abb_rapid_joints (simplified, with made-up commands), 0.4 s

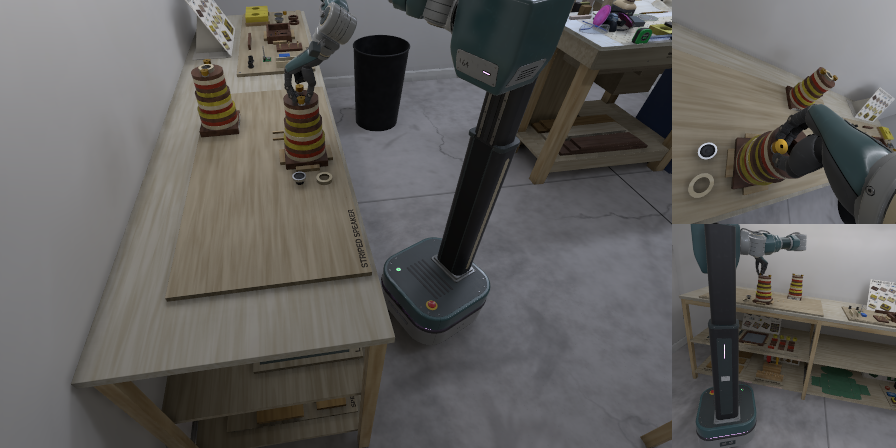R joints 107 62 -109 127 60 -99 116, 468 -258 1098, 1 0 -100, 62 -79 0, 18, tips 14 29 124, 24 63 126, 6 61 126, -10 43 57, -22 41 52. Torso joints 790. Base. Camera 890 631 1584, -36 -60 -71, -85 52 -1
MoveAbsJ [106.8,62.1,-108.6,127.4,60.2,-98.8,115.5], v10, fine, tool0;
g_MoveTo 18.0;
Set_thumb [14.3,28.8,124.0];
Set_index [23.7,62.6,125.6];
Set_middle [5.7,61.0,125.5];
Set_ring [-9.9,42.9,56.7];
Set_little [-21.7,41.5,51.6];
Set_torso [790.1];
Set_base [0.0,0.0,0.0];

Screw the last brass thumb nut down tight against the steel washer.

MoveAbsJ [112.4,48.0,-117.3,113.5,82.5,-109.0,152.7], v150, fine, tool0;
g_MoveTo 2.5;
Set_thumb [17.1,36.4,122.1];
Set_index [22.9,56.7,124.3];
Set_middle [5.8,56.6,124.3];
Set_ring [-9.9,42.8,56.3];
Set_little [-21.9,42.1,51.5];
Set_base [0.0,0.1,0.0];
